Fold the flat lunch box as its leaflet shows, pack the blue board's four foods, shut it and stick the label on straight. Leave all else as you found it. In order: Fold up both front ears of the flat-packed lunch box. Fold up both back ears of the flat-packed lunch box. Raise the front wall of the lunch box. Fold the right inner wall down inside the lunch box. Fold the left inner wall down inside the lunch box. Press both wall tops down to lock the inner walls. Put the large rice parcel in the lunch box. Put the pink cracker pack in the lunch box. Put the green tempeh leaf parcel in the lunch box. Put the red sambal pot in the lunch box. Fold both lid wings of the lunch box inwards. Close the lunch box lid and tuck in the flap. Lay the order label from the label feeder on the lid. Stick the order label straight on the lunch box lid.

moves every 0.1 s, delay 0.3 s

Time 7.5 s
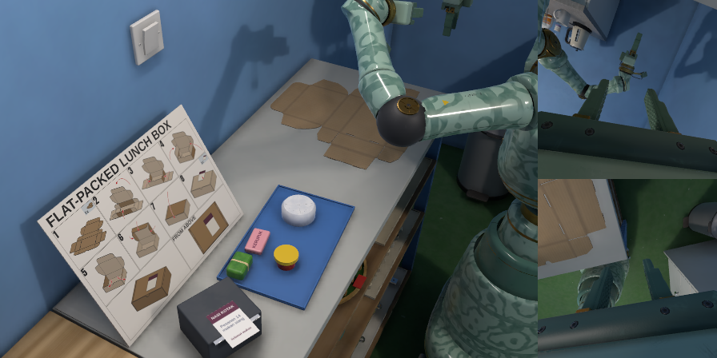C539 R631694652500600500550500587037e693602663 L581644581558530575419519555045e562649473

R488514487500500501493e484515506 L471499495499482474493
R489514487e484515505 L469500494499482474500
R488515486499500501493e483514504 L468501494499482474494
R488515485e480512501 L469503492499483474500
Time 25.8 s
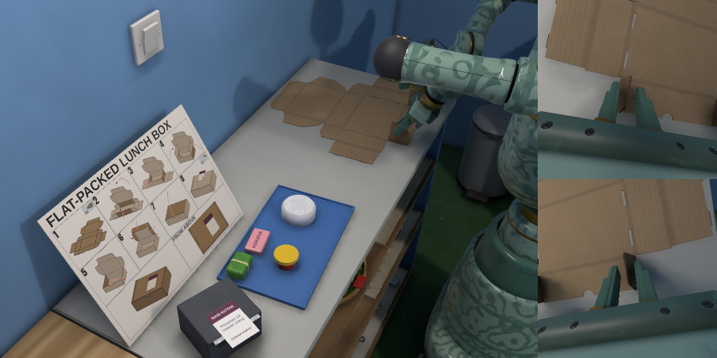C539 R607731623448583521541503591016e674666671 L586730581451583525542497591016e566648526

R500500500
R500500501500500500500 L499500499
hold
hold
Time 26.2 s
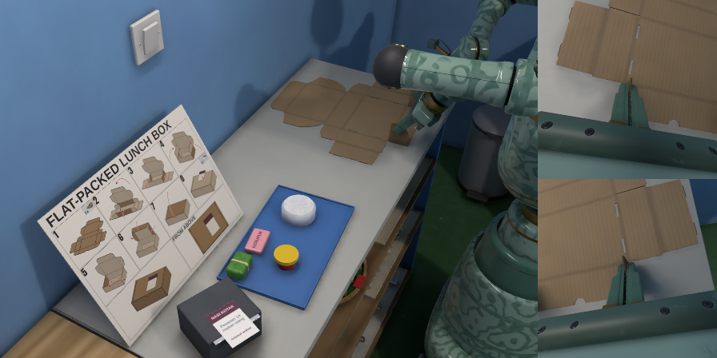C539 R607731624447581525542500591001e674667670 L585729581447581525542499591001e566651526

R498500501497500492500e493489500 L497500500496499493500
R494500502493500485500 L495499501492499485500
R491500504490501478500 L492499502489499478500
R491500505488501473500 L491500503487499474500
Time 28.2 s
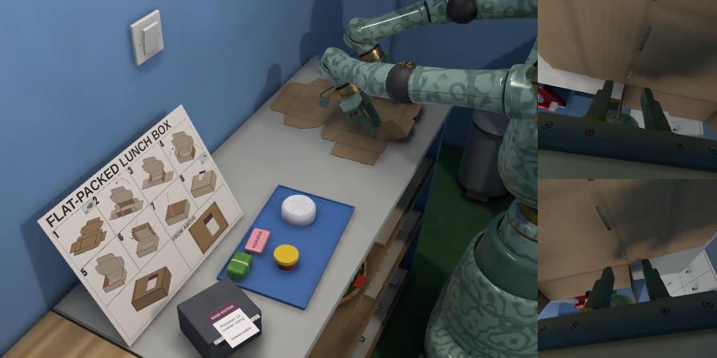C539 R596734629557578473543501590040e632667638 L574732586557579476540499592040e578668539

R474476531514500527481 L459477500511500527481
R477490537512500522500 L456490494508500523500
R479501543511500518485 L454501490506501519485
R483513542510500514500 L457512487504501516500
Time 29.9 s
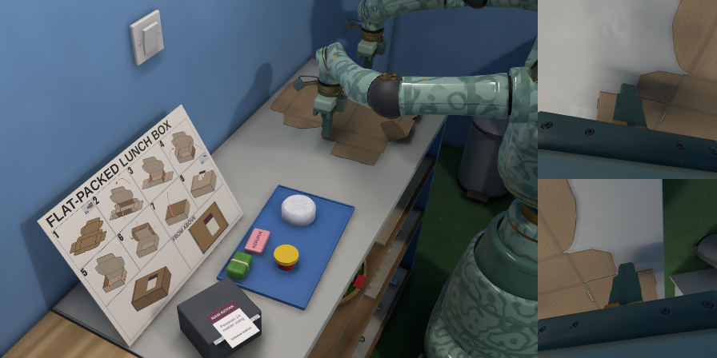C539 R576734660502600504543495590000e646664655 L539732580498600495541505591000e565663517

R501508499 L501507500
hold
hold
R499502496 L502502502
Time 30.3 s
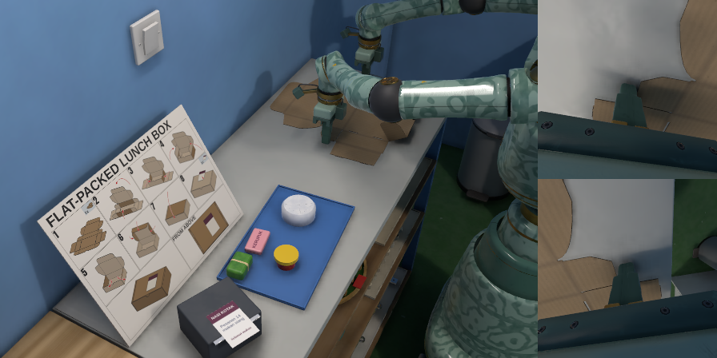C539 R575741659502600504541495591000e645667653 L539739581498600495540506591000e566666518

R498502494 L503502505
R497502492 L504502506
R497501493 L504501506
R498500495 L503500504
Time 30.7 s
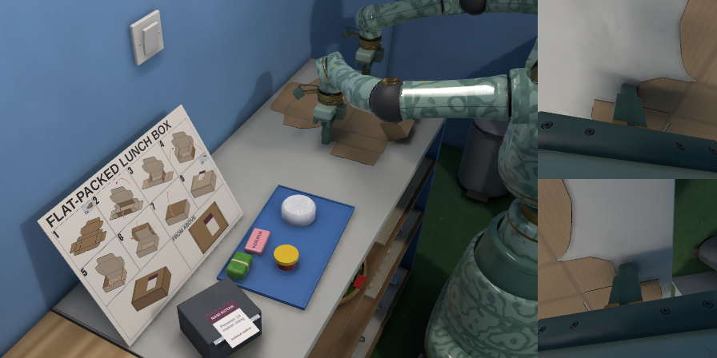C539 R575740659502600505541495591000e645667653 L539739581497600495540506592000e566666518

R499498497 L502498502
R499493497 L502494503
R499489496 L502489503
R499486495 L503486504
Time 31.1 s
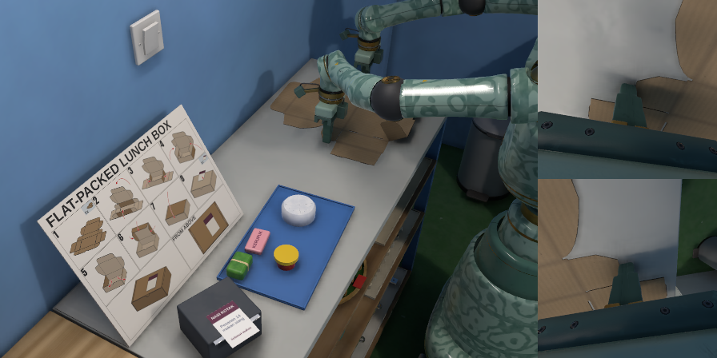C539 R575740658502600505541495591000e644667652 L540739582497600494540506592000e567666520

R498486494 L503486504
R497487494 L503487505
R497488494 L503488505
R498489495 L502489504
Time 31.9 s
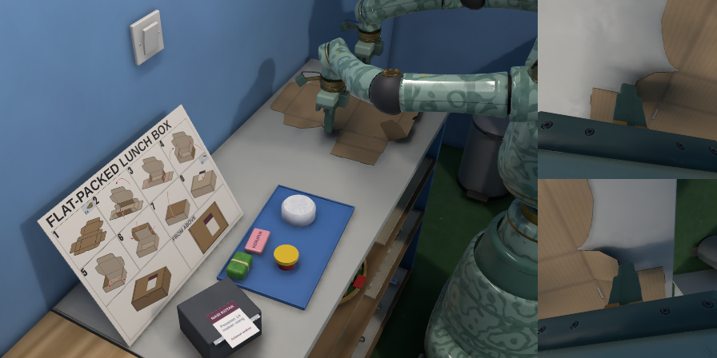C539 R574732656502600505541495591000e644663654 L540731584498600495540506591000e566662520

R493512484494500503500 L507512517506500497500
R496507489496500502500 L506508510504500498500
R499502496
L501500500
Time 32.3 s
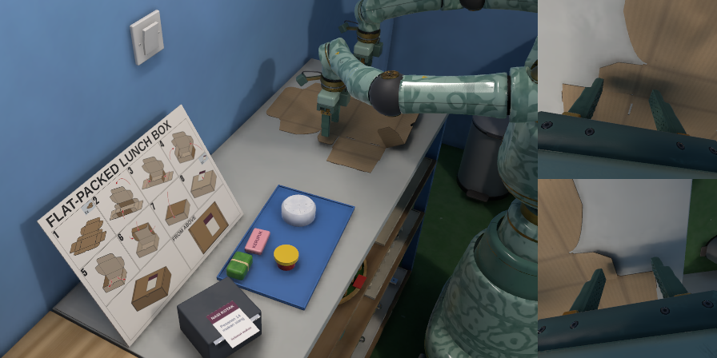C539 R572734652500600499541501591070e644664653 L542732588501600501540499592070e566664520

hold
hold
hold
hold
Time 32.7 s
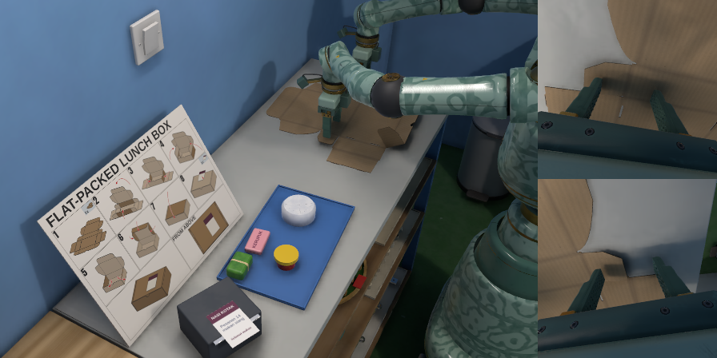C539 R571736649498600495541505591070e643666652 L543734591502600505540495591070e567666521

hold
R501499500
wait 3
R494497483 L496496487
R489496470 L491495476
R491501477e492498491 L491501477
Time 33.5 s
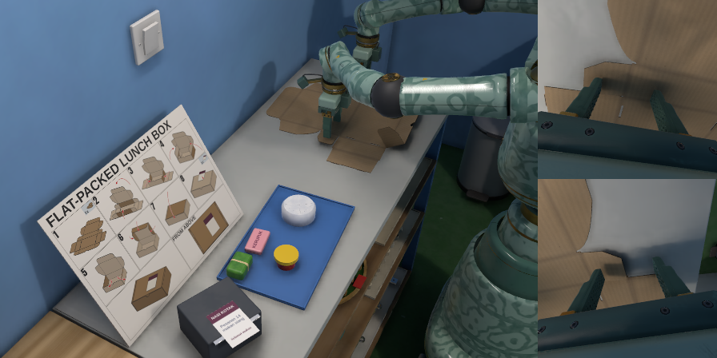C539 R571736649498600495541505591070e644666652 L543734591502600505540495591070e567666521

R498508494 L495509487
R501513502 L500513498
R500512498 L502512504
R498507493500499501500 L503508505
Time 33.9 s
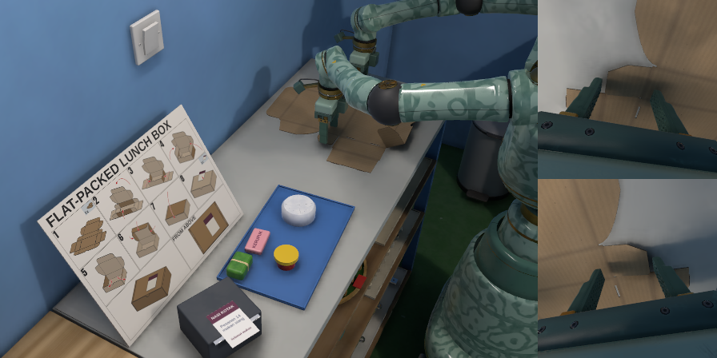C539 R568736641498600495541505591070e640666649 L540735583502600505540495591070e564666514

R497501492 L503501505
R497491493498500501500 L503491506502499500500
R497483494496500502500 L503483507505500498500
R496476491492500504500 L505477509509500496500e494490489
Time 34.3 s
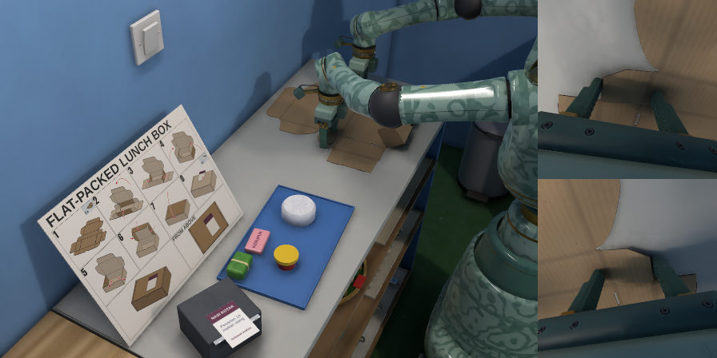C539 R567740640498600495540505591070e640668647 L541738584502600505540495591070e566668516

R496475488488500505493 L506475511512500495493
R495477487485500507500 L507477513515500493500
R495480486483500508486 L507479514517500492487
R493486484484500507500 L507485516516500493500
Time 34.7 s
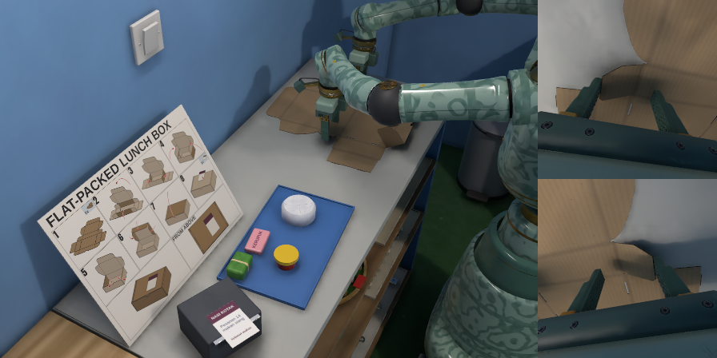C539 R566733637494599487540514590070e640665649 L542731587505599513539486591069e564665514

R492493483487500506488 L508492518513500494488
R492502482492500504500 L509502519508500496500
R493509483497500501491 L509509517503500499491
R493513484 L508513516
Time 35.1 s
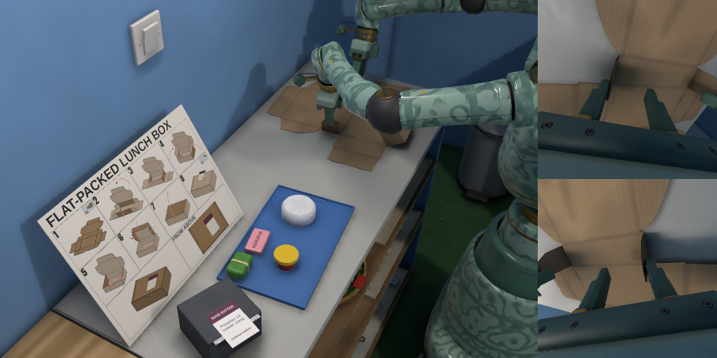C539 R563726631485593466538538585040e644666653 L545724594515593535537462585039e563666508

R494516485 L507516514
R496516488 L505516511
R497514492 L504514508
R498513495 L503513505
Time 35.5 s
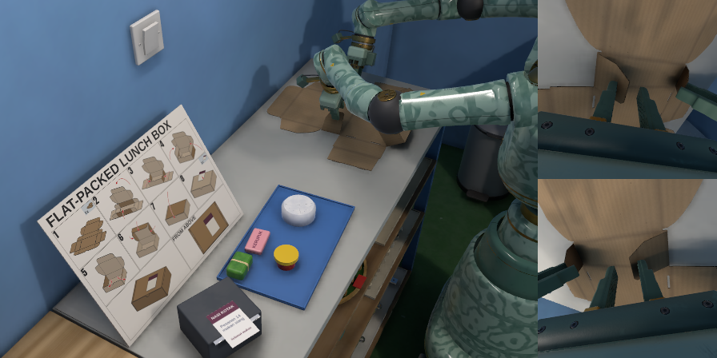C539 R560730624483591461537542583030e642669649 L548728601517591539536458583030e565669512

R499512497 L502512502
R500507499 L500507500
R500503500 L500501500
R501495502503500498500 L499494497497500501500
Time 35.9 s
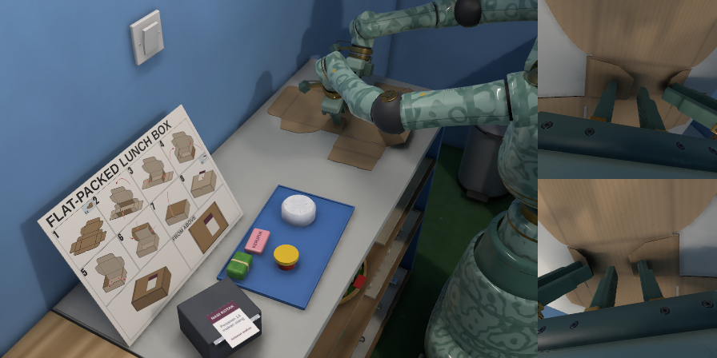C539 R559736621483591461537542583030e640673645 L550735604517591538536458583030e568673517

R503487506506500496500 L497486493493500502500
R506484512511500493500 L494483487487500503500
R509488516515499490500 L493487483483501504500
R510494519516499489500 L492494480481501505500
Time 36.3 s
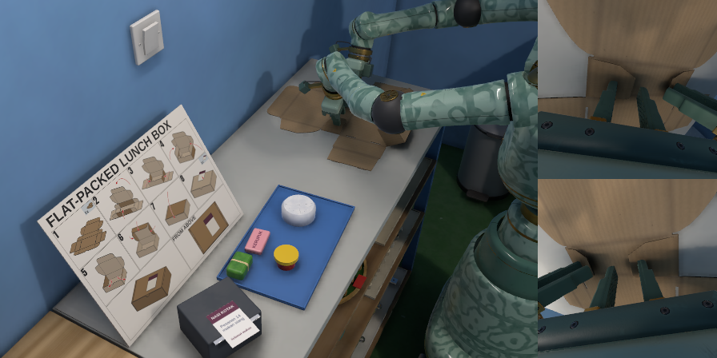C539 R559735621484592464538539584030e639672645 L549733603516592536537461584030e568673517

R510499520516499489492 L491499479481501505492
R509500520514499491500 L491500480483501505500
R508499518511499493494 L491499482487500504494
R505499511507500495500 L495499489492500502500
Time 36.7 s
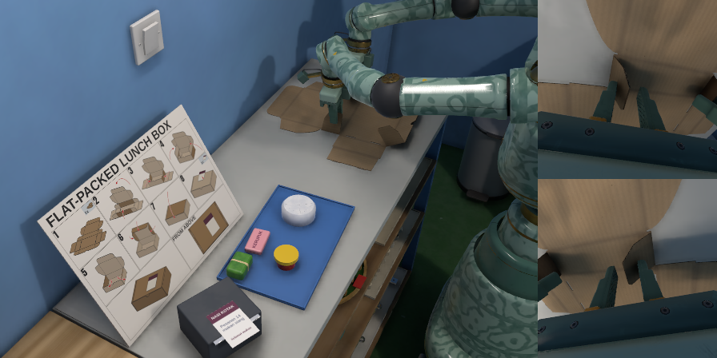C539 R563731629499599486541513590022e635665643 L546730595510599510539487591022e567665523

R501500503503500498484 L499499496497500501484
hold
L500500500
L500500500
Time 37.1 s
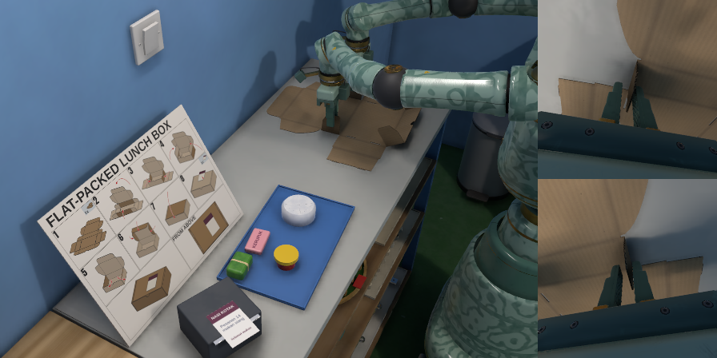C539 R565731634506600497541500591003e633663641 L543729591507600498540499592003e568663526

hold
hold
R503499498503501505500e509495516 L502499497502500505500
R506497495506502511500 L504499495504501511500e488494475
R511497491508503516500 L506498492507502517500
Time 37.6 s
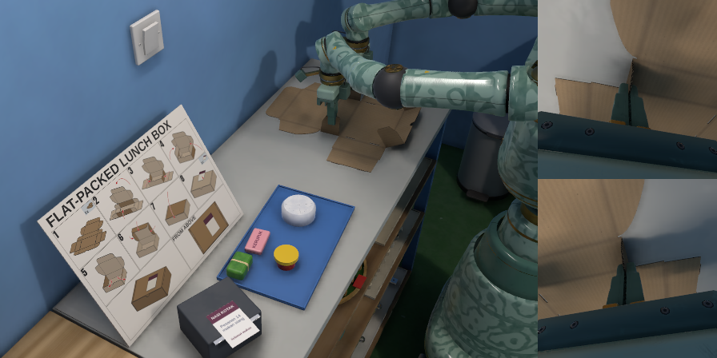C539 R564731634506600497540500592001e633663640 L544729591506600498540499592001e568663526

R513497489510503520500 L508498489509502520500
R516497487511503522500 L510499488511503522500
R517498486512503522500 L511500487511503523500
R516499486511504522500 L510501488511503522500
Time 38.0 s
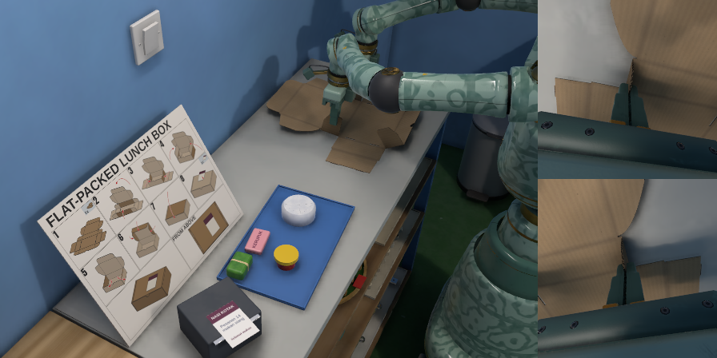C539 R567730632488599506543500590001e643661653 L545728589488599505542500591001e563660514

R515500487511503521500 L510501488511502521500
R514501488511503519500 L509502489511502520500
R512501490510503517500 L507502491510502517500
R507501493506502510500 L504502494506501510500
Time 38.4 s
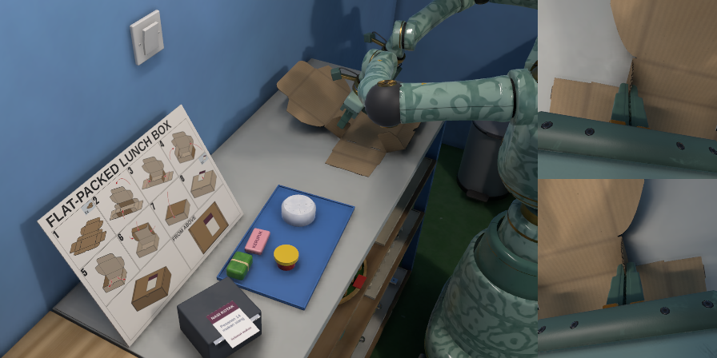C539 R574730626458588522547500588001e651663660 L550728584458588522547500588001e561662502

R502500498
L500501499
R500500501500500500500
hold
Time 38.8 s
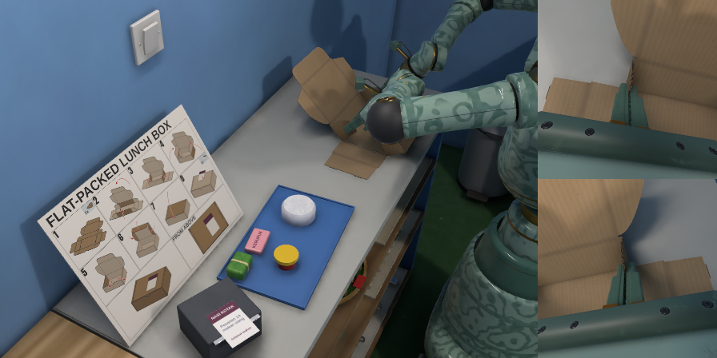C539 R578730622443576532550500587001e652667659 L552728581443576532549500587001e561666498

hold
R500500500500500500515
hold
hold
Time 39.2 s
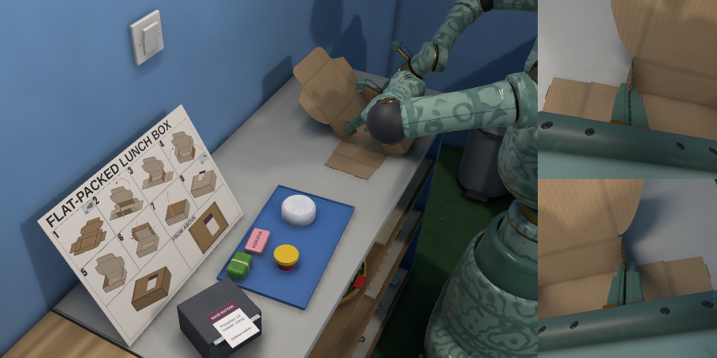C539 R578730622443575532549500587001e653667659 L552728581443576532549500587001e561666498

L500501499500500500500
R500500500499500497500
R502501500491500482500
R503501499481500466500 L500501500
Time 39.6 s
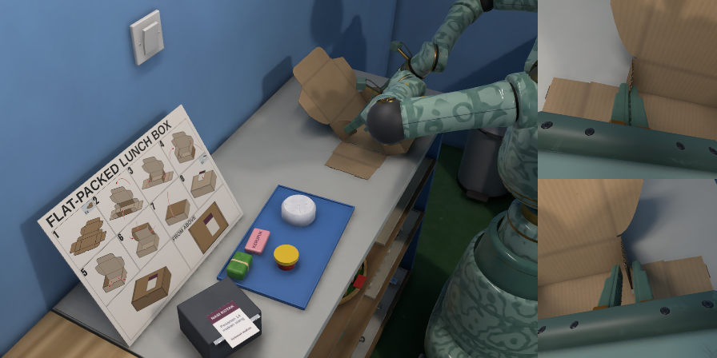C539 R578730622443575532549501587016e653667660 L552728581443576532549500587001e561666498

R503500497474501457500
R504498495473501456500
R503497495475500460500
R503497495478499466500
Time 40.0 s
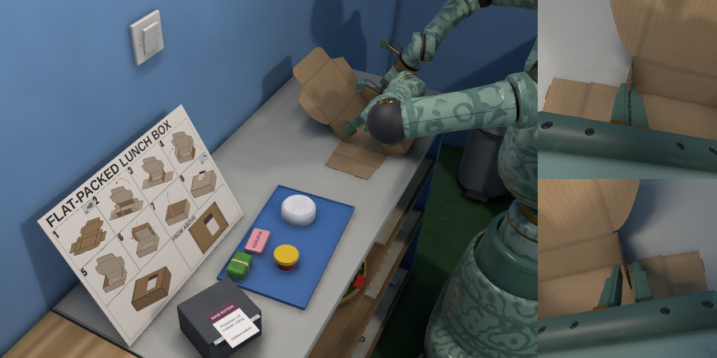C539 R578731623471594518550499587016e647661657 L552728581443575532549500587001e561666498

R502498496485500477500
R501498497492500488484
R501499500497500495500
hold
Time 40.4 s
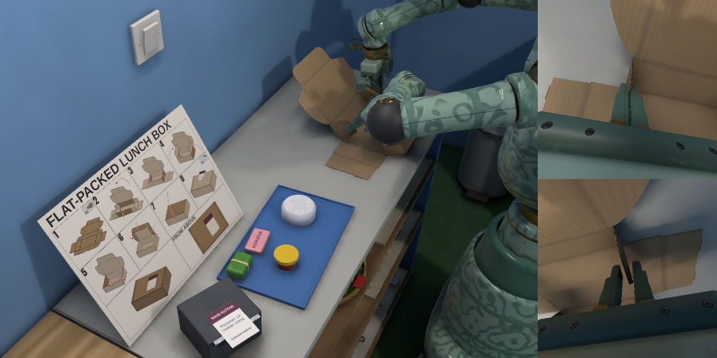C539 R580731621520597489549500587016e637660647 L552728581443576532549500587001e561666498

hold
hold
hold
L500501500500500501519
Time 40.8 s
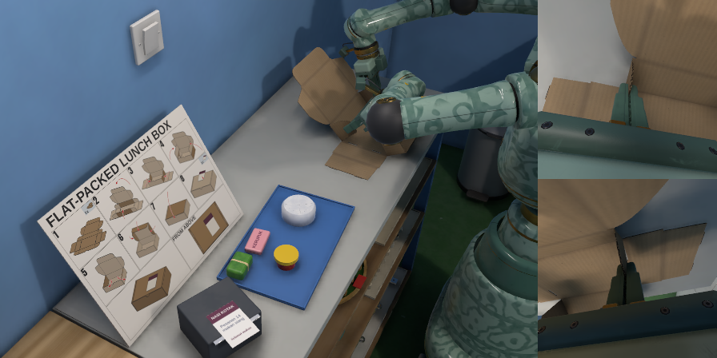C539 R580730621531593483549500587001e633661641 L552728581443576532549500587001e561666498

hold
hold
hold
R501500499500500501500 L502497499500500500508
R502502498504500506500 L511485494499500497500
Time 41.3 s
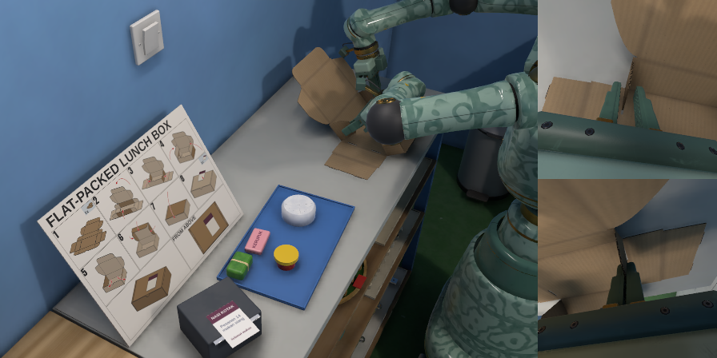C539 R580730621531593482549500587001e633661641 L552728581443576532549500587020e561666498

R504504498508501513500 L521470488496501494512
R507507497512501520500 L525468486491508496500e495473495
R509510497514500524500 L524475487487517499515e496473496
R509512496515499526500 L523485487483525501500
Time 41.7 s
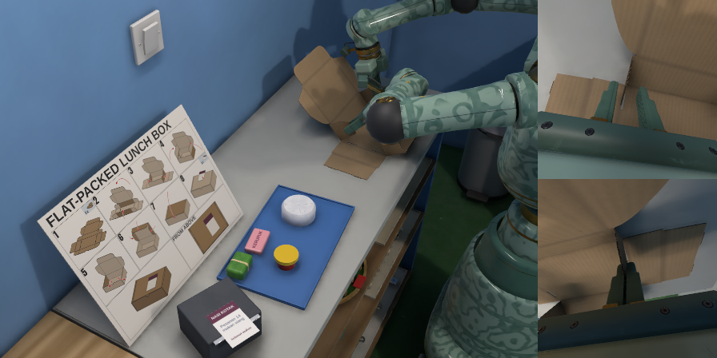C539 R580731620523597487550500587001e636661646 L556723579446578531550500587040e561662496

R508514495515500526500 L521492488480530503515
R506514496514500523500 L520495489479533504500
R505513497511500519500 L520496489478534504515
R504511498507500513500 L520498489479534504500
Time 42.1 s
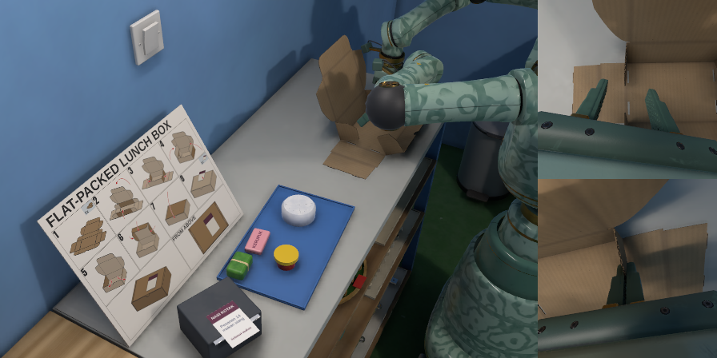C539 R583734619485598509550500587001e647660657 L566715573455584528574518565070e559653495

R503509498504500507500 L521500490480534504515
L521504490482534503500
L521508490483534503508
L517508492486529503500
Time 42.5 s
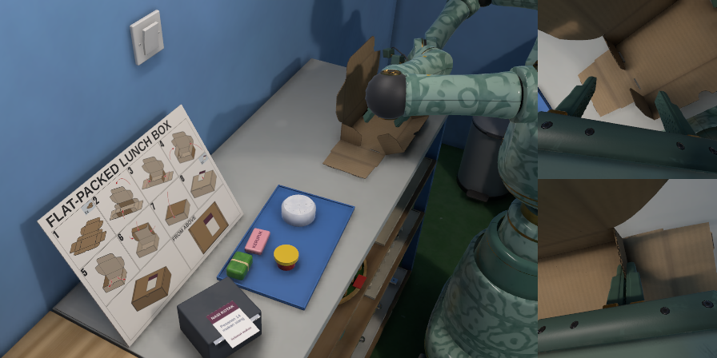C539 R584737618463591520550501587001e650663659 L573714569461589524591535521098e559649496

L514507494490522502500
L507503497494511501500
L503501498498504500500
L500500500
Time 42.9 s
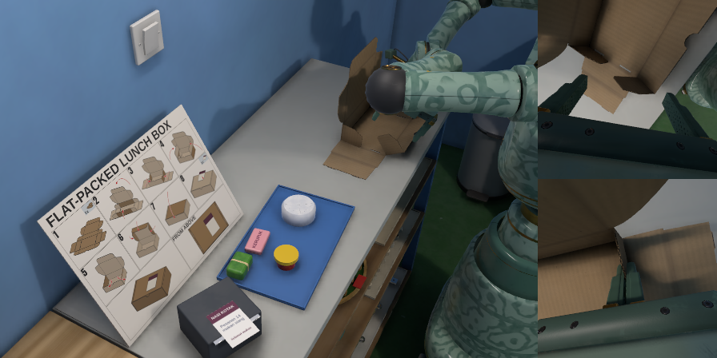C539 R584737618461590522550501587001e651664659 L581717566466592519588538471108e559648498

hold
hold
hold
hold
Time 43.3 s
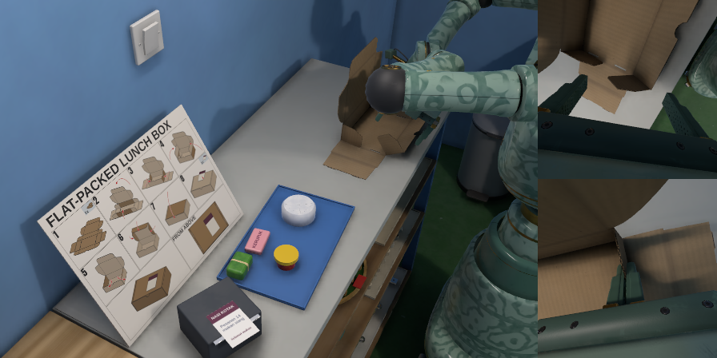C539 R584737618461590522550501587001e651664659 L583718565467593519585538464108e559648499

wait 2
L498514501
L497528502
L497530502499501500500
L496521502
L488512507500501499500
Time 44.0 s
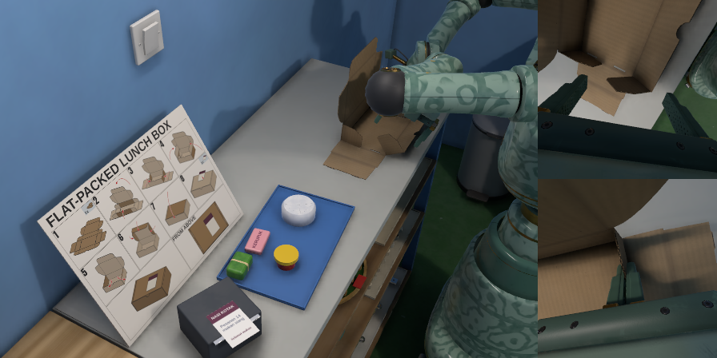C539 R584737618461590522550501587001e650664659 L582722566467593519585537464108e559649499

L480504512500500498500
L482497510498500497500
L488492507498500496500
L491492505497500495500
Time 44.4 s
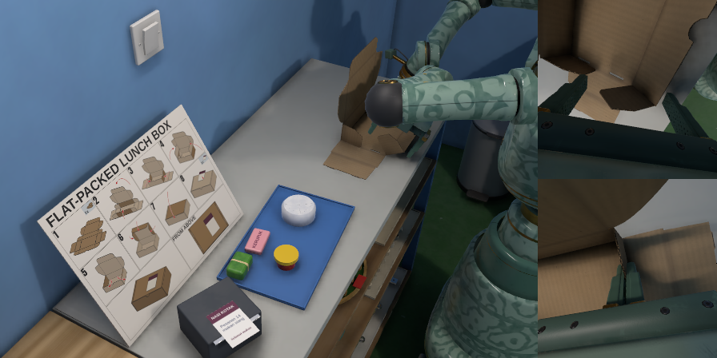C539 R584737618461590522550501587001e651664659 L578730568468593518585537463108e560656499

L490494505497500495500
L490495506497500494500
L490497506497499494500
L490499506497499494500
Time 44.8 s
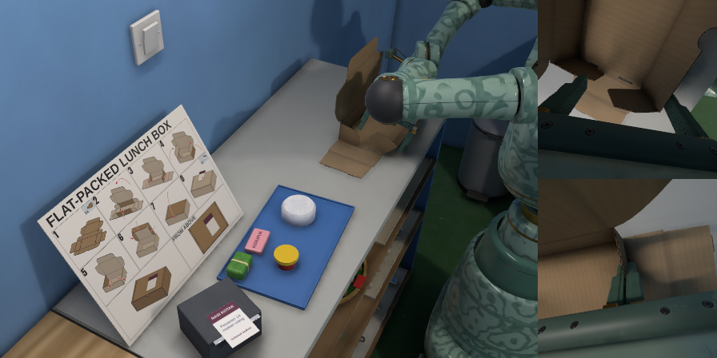C539 R584737618461590522550501587001e651664659 L573727571474596514587529461108e560654499

L491501506496500494500
L493503505496500493500
L496505503496500493495
L499506501497499494500
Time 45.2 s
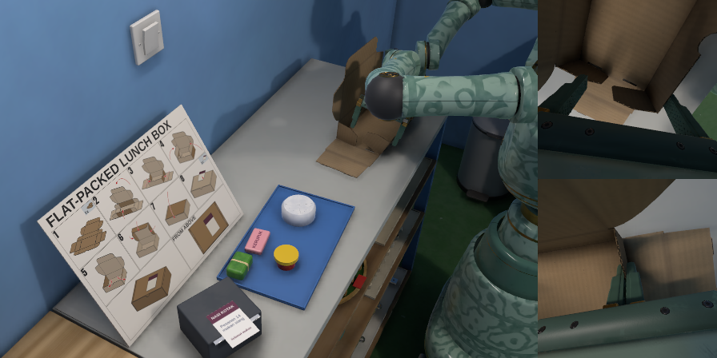C539 R584737618462590521550501587001e651664659 L568727573484598509590518460108e560653501

R502505500500499498515 L501505500498499495500
L501503501
hold
R500500500499500499500 L500500500500500500500
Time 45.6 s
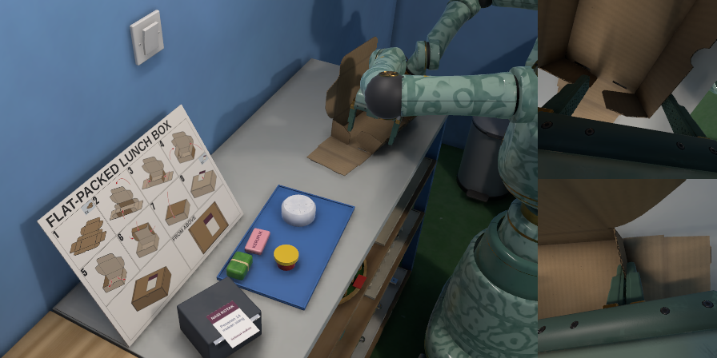C539 R584737618462590522550501587001e651664659 L568729574493600504591508460103e560654503

R501496499499500499500
R504479498498500497500
R507461496497500494500
R509452497496501493500
